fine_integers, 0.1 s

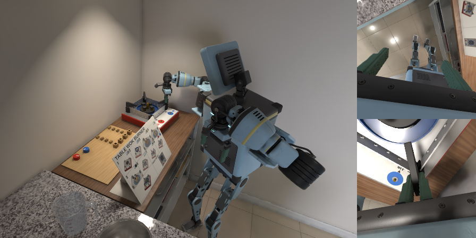R 28 -685 1030, 0 0 -100, -27 -96 0, 12. L 326 166 1287, 0 0 -100, 0 -100 0, 110. Base. Camera 834 578 1825, -51 -67 -54, -83 55 10
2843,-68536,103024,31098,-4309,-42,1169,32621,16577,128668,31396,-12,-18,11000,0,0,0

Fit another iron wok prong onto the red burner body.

2823,-68443,102122,31142,-4316,-63,0,32609,16583,128673,31394,-12,-15,11000,11,7,-1
